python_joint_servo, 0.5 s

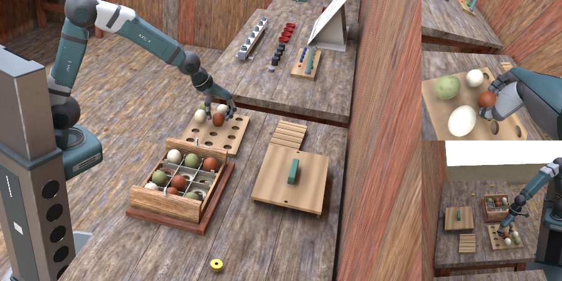R joints 41 9 115 18 0, 462 -327 52, 0 0 -100, 76 -66 0, 44, tips 15 17 124, 21 76 125, 4 76 126. Torso joints 469. Base. Camera -700 -1158 858, 68 50 -54, 62 -78 6
arm.servo_j([0.713, 0.163, 2.013, 0.320, 0.002])
arm.gripper.move(0.044)
arm.move_thumb(0.015, 0.017, 0.124)
arm.move_index(0.021, 0.076, 0.125)
arm.move_middle(0.004, 0.076, 0.126)
torso.move(0.469)
base.move(0.000, 0.000, 0.000)

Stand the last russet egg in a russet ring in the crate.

arm.gripper.move(0.020)
arm.move_thumb(0.016, 0.031, 0.123)
arm.move_index(0.021, 0.069, 0.125)
arm.move_middle(0.004, 0.069, 0.125)
